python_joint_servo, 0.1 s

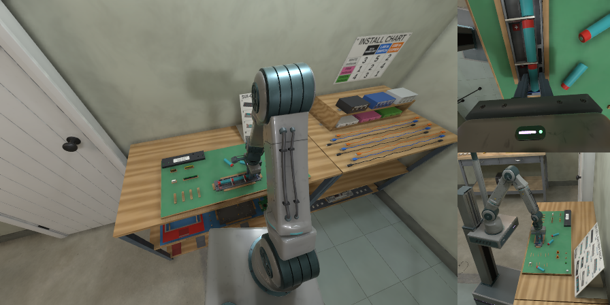R joints -14 29 -11 129 14 22 68, 440 30 44, 0 0 -100, 97 25 0, 22. Torso joints 552. Base. Camera 2 149 721, 66 -1 -75, -2 -100 0
arm.servo_j([-0.243, 0.507, -0.187, 2.258, 0.236, 0.392, 1.178])
arm.gripper.move(0.022)
torso.move(0.552)
base.move(0.000, 0.000, 0.000)

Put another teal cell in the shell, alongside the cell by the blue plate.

arm.servo_j([-0.248, 0.478, -0.200, 2.255, 0.221, 0.425, 1.178])
